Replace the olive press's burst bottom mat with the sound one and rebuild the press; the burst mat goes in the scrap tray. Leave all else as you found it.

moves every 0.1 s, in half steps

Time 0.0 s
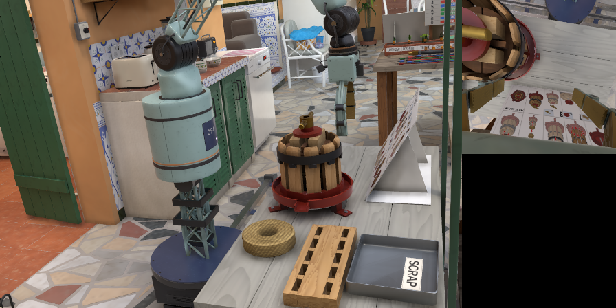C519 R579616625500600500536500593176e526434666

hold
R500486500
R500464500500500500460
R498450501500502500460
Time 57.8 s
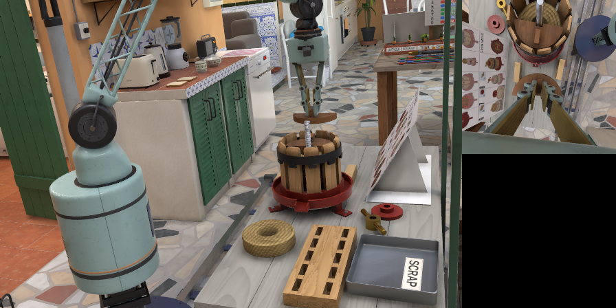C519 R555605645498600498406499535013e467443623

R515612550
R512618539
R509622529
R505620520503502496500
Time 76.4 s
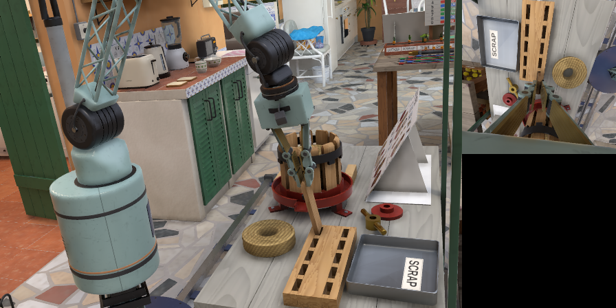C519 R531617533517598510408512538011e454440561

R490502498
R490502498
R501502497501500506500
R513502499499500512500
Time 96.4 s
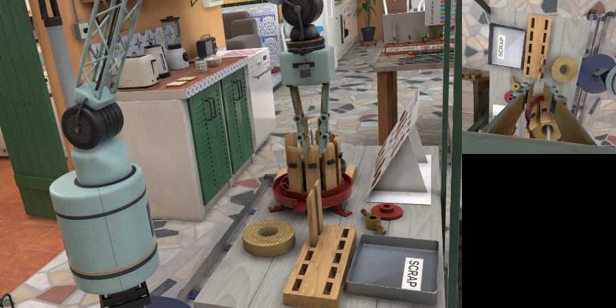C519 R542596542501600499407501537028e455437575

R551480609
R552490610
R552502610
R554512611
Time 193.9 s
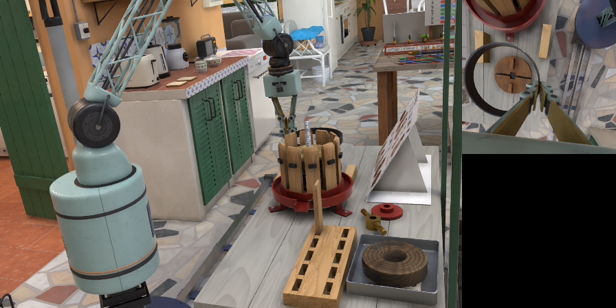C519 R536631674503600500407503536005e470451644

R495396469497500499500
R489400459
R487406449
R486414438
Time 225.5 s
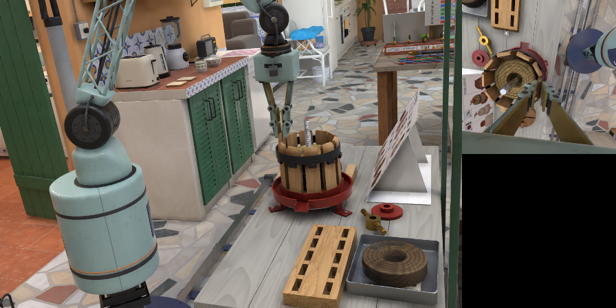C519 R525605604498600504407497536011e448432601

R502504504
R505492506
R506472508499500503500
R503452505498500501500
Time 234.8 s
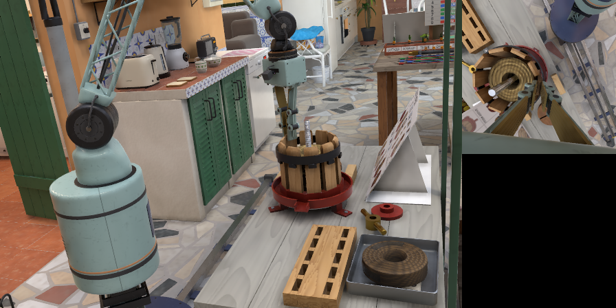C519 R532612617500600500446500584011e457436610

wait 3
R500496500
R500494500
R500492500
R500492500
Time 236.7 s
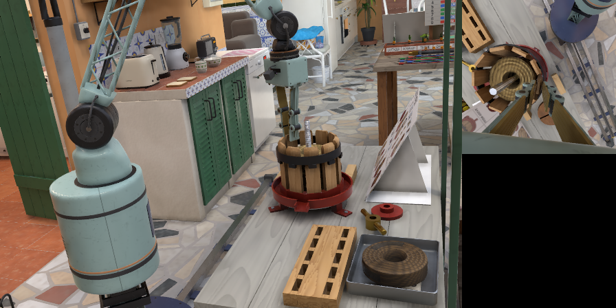C519 R533612616499600500446500584026e458437609

hold
hold
hold
hold
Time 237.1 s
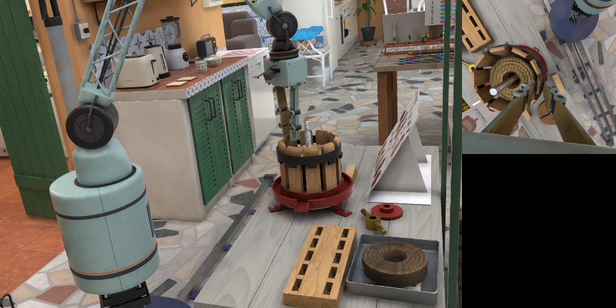C519 R533612616500600500446500584026e458437609

R500494500500500500506
R500470500
R501446502
R505438511500496500500
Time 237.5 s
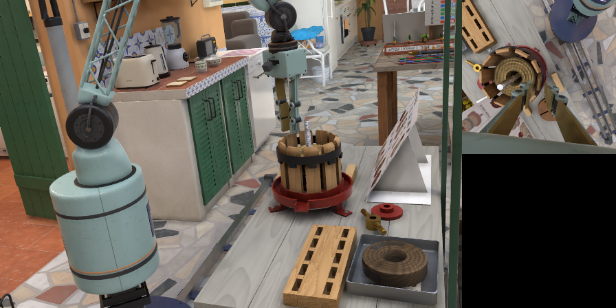C519 R533604617500600500446500584032e453434609

R514448525500492500500
R529474548498486501500
R539504570498480501500
R551536584501474502500
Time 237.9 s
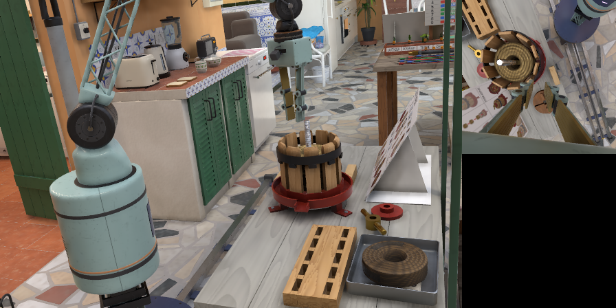C519 R540600629500600499436501577032e453434613

R553554590503470501500
R555570594502470499500
R552576593501472497500
R551578589503472496500
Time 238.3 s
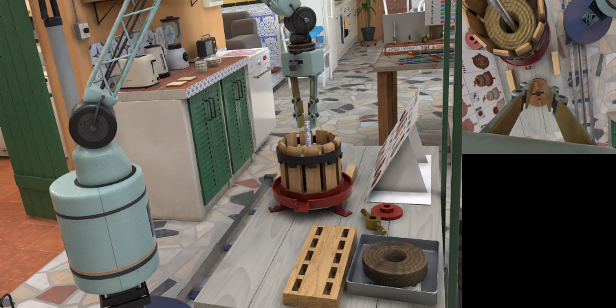C519 R551615649499600498421500561032e469446626

R550582587505474497500
R549586585505474497500
R547586582505474496500
R543580573502478495500
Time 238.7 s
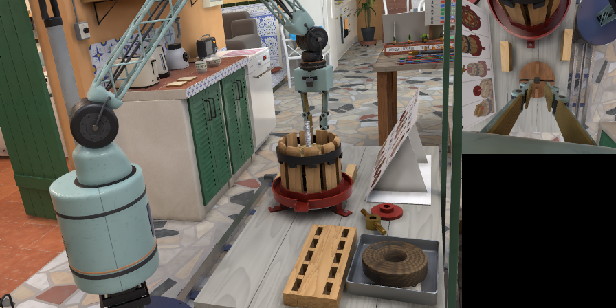C519 R561633667498600498410499545032e485461639

R536572563503482496500
R526556545505486496500
R515538526505490496500
R506518513
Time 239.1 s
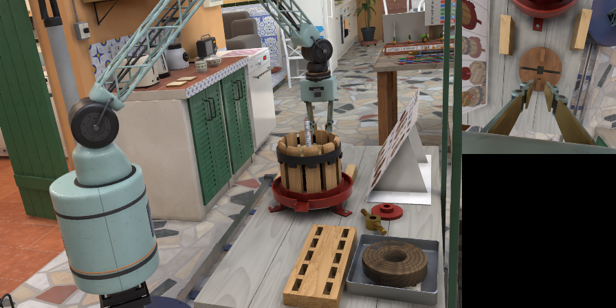C519 R566643675499600499407499536032e493471647

hold
hold
hold
hold
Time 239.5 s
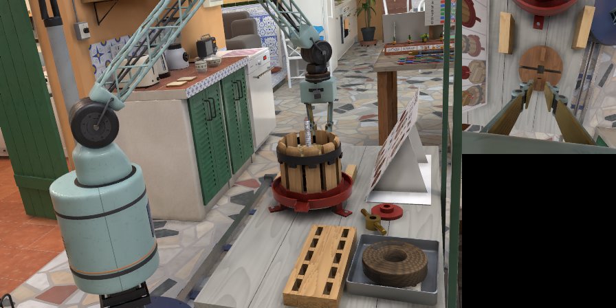C519 R566644675500600500407500536032e493471647

hold
R499520503
R499540503
R499548503
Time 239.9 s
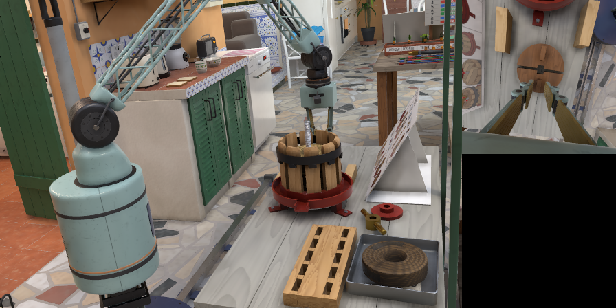C519 R566650676499600500407499536032e495474648

R498540501
R500532500
R500526500
R500512500
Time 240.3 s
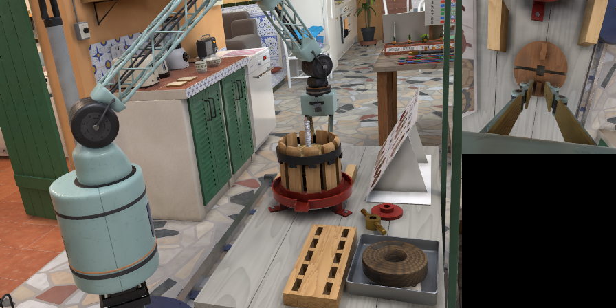C519 R566656676499600500407499536032e499478649

hold
hold
R500500500500502500468
hold
hold
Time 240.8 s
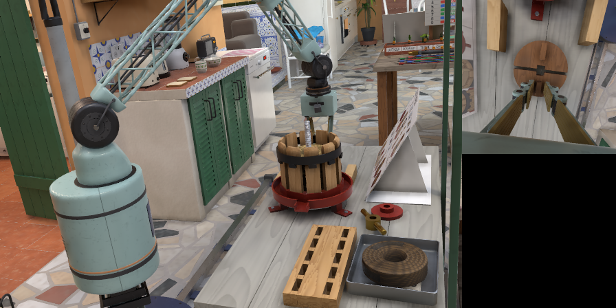C519 R566657676500600500407500537023e499478649

hold
hold
hold
hold
hold
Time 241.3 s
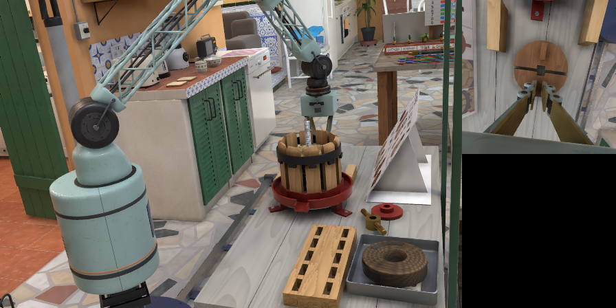C519 R566657676500600500407500537013e499478649

R500470500
R499438498
R497406484
R493396466
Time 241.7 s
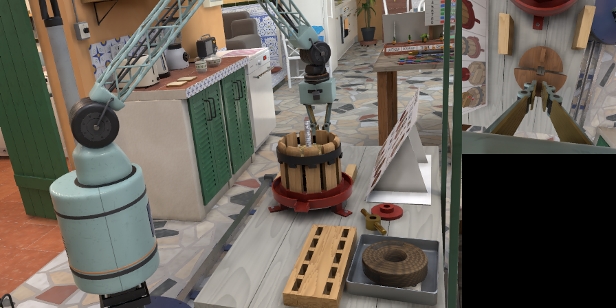C519 R565642673501600500407501537013e493471646

R488392450
R485396441
R485400430
R481404423
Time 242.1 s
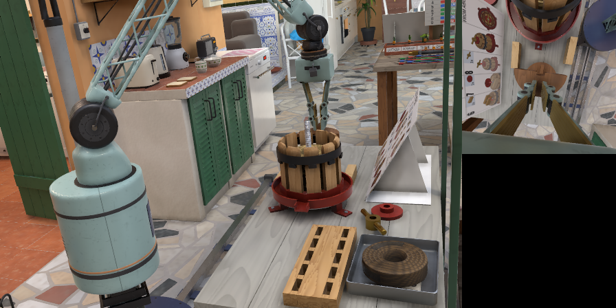C519 R562619659501600501407501537013e480455634

R481412416
R478418411
R475426404
R472436398
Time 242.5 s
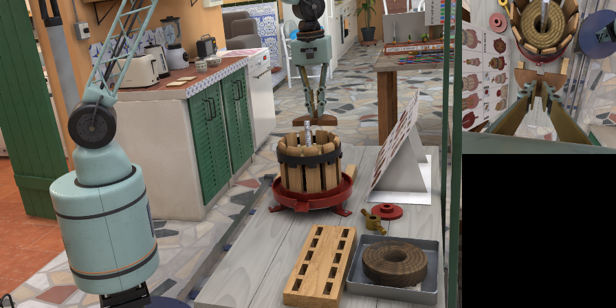C519 R557601639501600501407500537013e468444621

R469450391496500502500
R465468388
R467490396
R469508411
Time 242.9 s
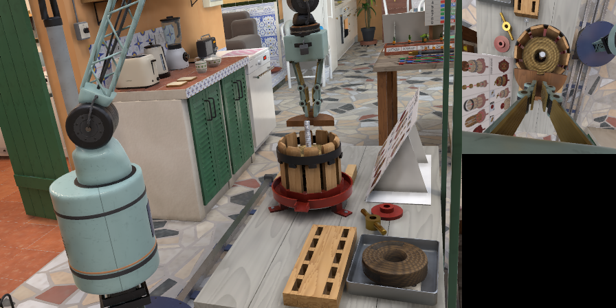C519 R550596616501600502407500537013e458437609

R476516434
R485518458
R493510481
R497504495
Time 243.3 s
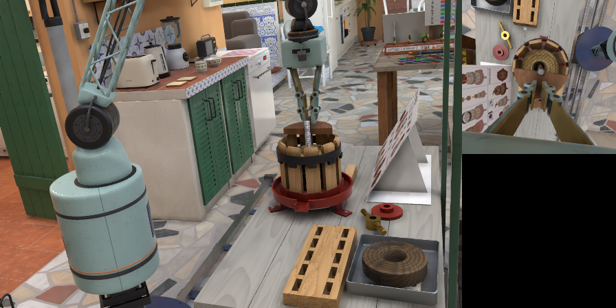C519 R547598608500600501407500537013e458437605

hold
hold
hold
hold
R500526500
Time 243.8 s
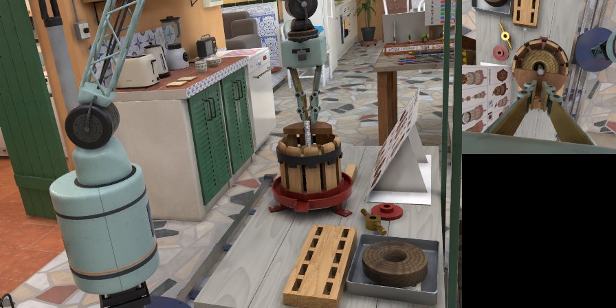C519 R547598608500600500407500537013e458437605

R500550500
R500556500
R500542500
R500534500
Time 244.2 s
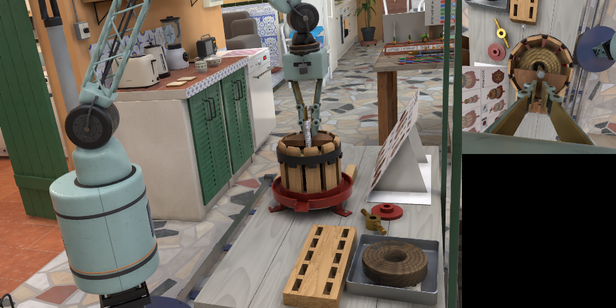C519 R548609608500600500407500537013e465441605

R498526501
R500512500
hold
hold
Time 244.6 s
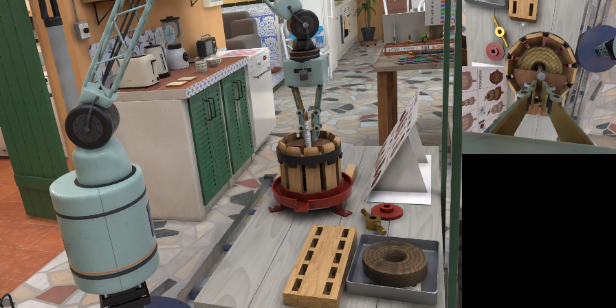C519 R548613608500600500407500537013e467442605

hold
R500502500500500500513
hold
hold
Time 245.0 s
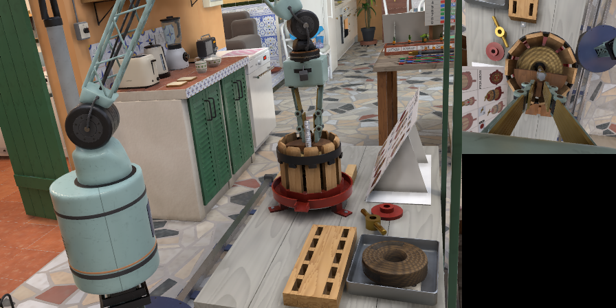C519 R548613608500600500407500537026e467442605

hold
hold
R500498500
R500494500500500500506
R500472500
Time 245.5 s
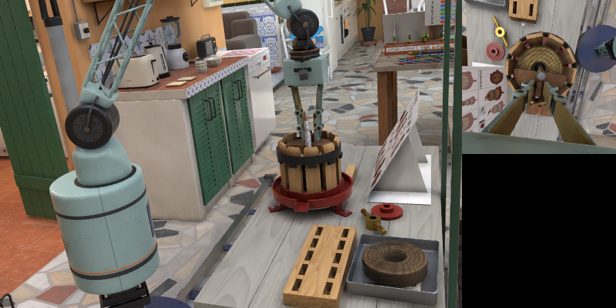C519 R547612608500600500407500537028e467442605

R499450503
R501434511
R507434523
R511452541
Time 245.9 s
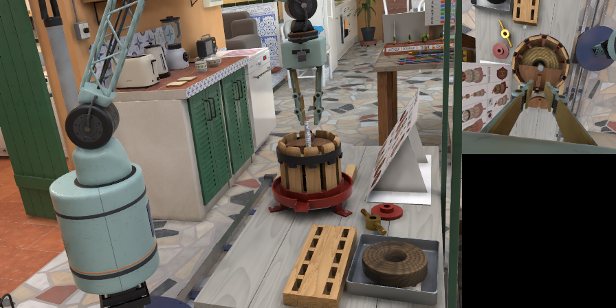C519 R548598612501600500407501537032e459437606

R514478558
R519514577
R524538593
R524560595
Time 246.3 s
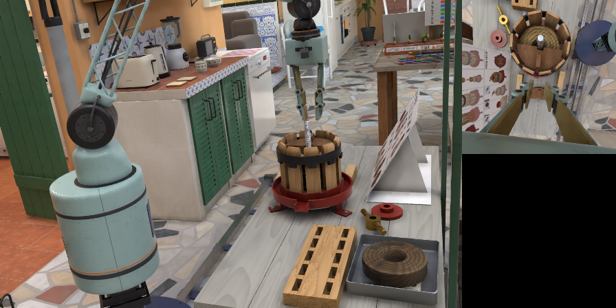C519 R553602630500600499407500537032e462440614

R521572587502498499500
R519584579
R517592574
R514598564
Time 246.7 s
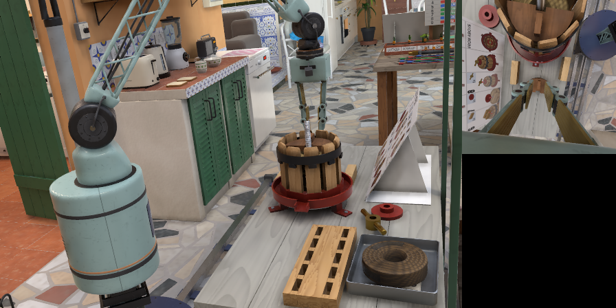C519 R556621647499600498407500536032e476450626

R513600556
R510594540
R507582525
R503562512
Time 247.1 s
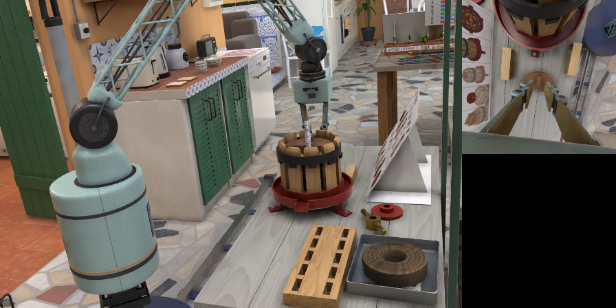C519 R558640655499600498407499536032e488462634

R500542504
R500520500
hold
hold
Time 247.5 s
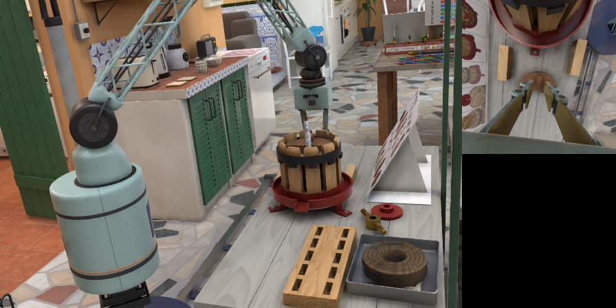C519 R558644655500600500407500536032e491465635

hold
hold
R500520500
R498540501
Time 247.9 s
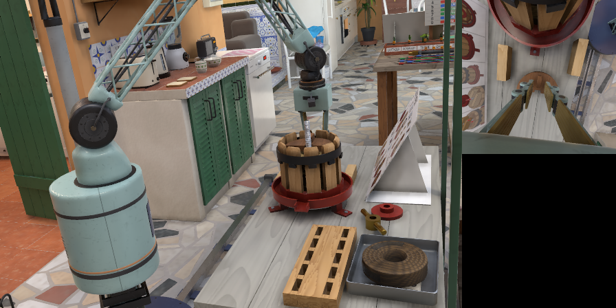C519 R558647655500600500407500536032e492465635

R498548501
R500540500
R500534500
R500526500
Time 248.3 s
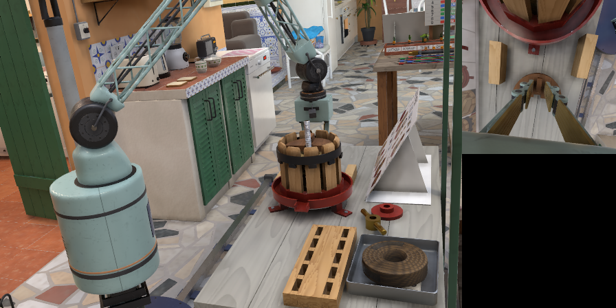C519 R558656655500600500407500536032e497471637

R500512500
hold
hold
R500500500500500500468
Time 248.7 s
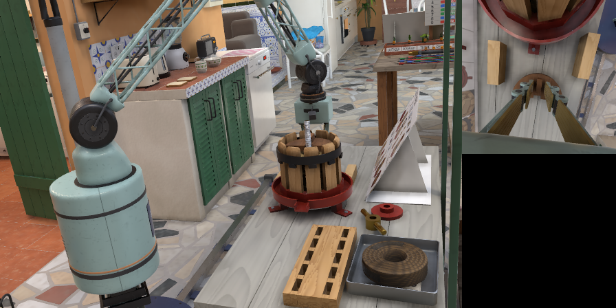C519 R558657655500600500407500536032e498472637

hold
hold
hold
hold
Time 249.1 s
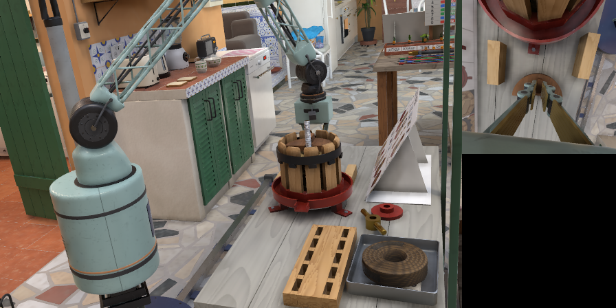C519 R558657655500600500407500536013e498472637

hold
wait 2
R500468500
R500434500
R498398496
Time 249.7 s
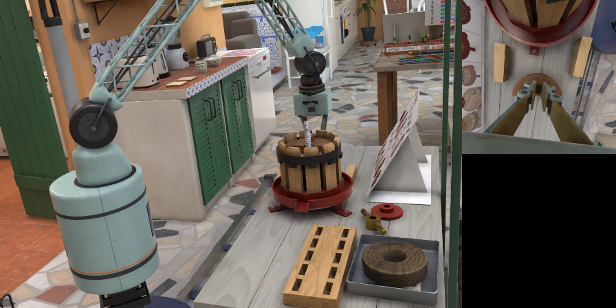C519 R558647655501600500407501536013e494467636

R498384492
R495374485
R494376478
R489380468
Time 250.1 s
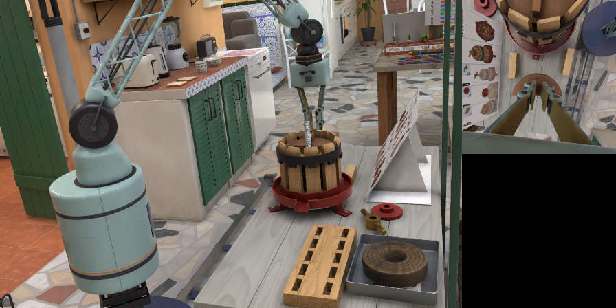C519 R557620651501600500407501536013e478452630

R487382458
R483388446
R481394436
R477404422
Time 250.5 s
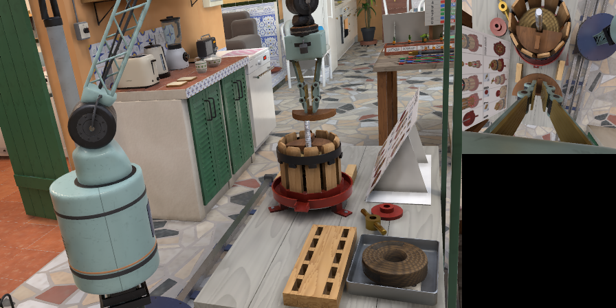C519 R553595638501600501407501536013e462440620

R472416412
R469434400
R466446390
R465466382
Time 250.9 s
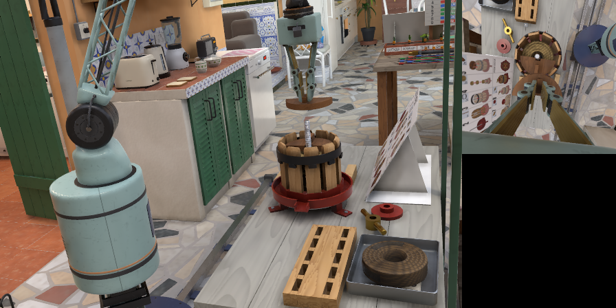C519 R546581616501600502407501536013e448432609

R463484378
R465506379
R465522384
R473540404
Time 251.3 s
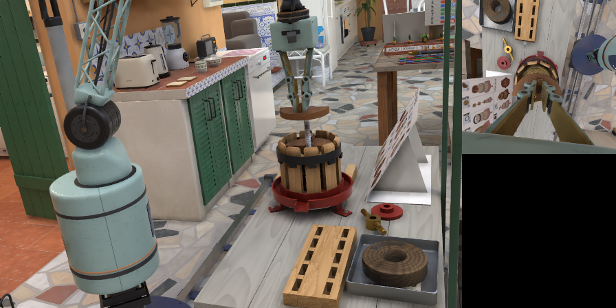C519 R539584591501600502407500536013e443430598

R480554430
R495560467
R506558499
R512544521
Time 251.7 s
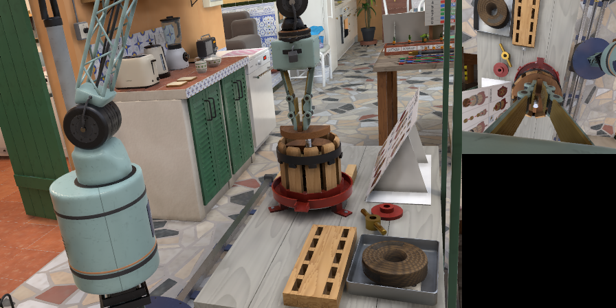C519 R539596585499600500407499536013e450433594

R510530526
R504512518
hold
R500500500
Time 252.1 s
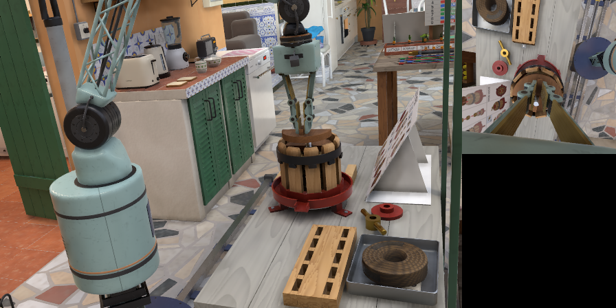C519 R540599588500600499407500536013e453434596

hold
hold
hold
R502524499
R503548501
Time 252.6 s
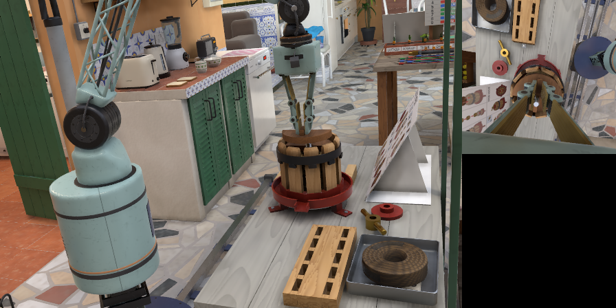C519 R540601588500600500407500536013e454435596

R503556501
R498542501
R498534501
R498524501
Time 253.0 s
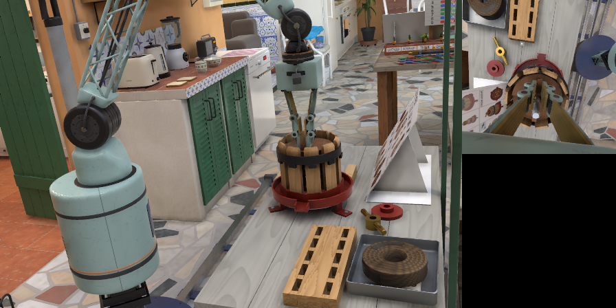C519 R540611589500600500407500536013e461439595

R500512500
hold
hold
R500502500500500500513
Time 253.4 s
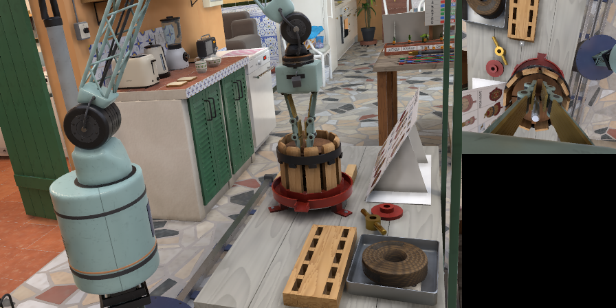C519 R540613589500600500407500536013e462439595

hold
R500500500
hold
hold
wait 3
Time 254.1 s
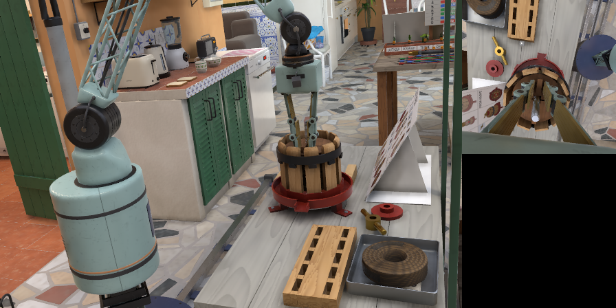C519 R540613589500600500407500536026e462439595

R500484500500500500517
R500454500
R503420501
R508394507
